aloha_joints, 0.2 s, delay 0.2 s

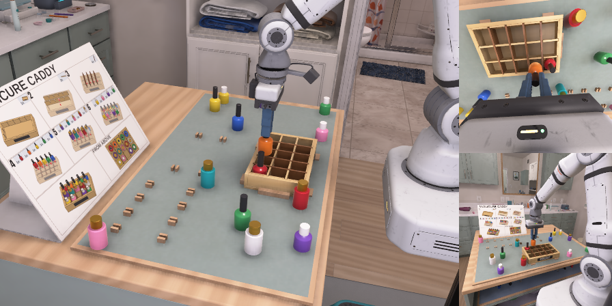R joints -13 12 120 0 47 14, 468 97 133, 0 0 -100, 1 100 0, 14. Torso joints 522. Base. Camera 336 1026 601, 20 -84 -50, -97 -25 4
[-0.234, 0.217, 2.103, -0.001, 0.823, 0.241, 0.13, 0.522, 0.000, 0.000, 0.000]

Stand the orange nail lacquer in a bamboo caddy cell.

[-0.233, 0.246, 2.118, 0.001, 0.780, 0.240, 0.00, 0.522, 0.000, 0.000, 0.000]
